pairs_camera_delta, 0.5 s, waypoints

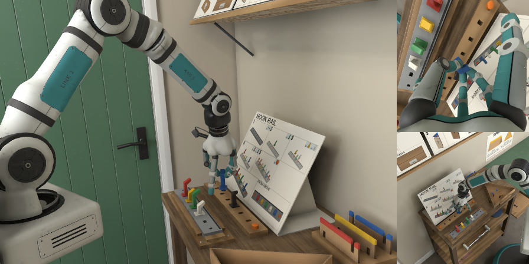R 78 129 1207, 11 86 50, 99 -5 -12, 13, tips 0 -13 146, 98 -32 141, 8 13 146, -8 13 146, -98 -32 141. Base. Camera 548, -7 -97 -24

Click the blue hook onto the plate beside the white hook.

position x=-36 y=+7 z=-81 rotation rx=+2.3 ry=+30.6 rz=+8.1 grip=-13 thumb thumb_x=+0 thumb_y=+8 thumb_z=-5 index index_x=-4 index_y=+2 index_z=+3 middle middle_x=-4 middle_y=-7 middle_z=-4 ring ring_x=+4 ring_y=-7 ring_z=-4 little little_x=+7 little_y=+3 little_z=+4 | base forward=+0 left=+0 turn_left=+0.0
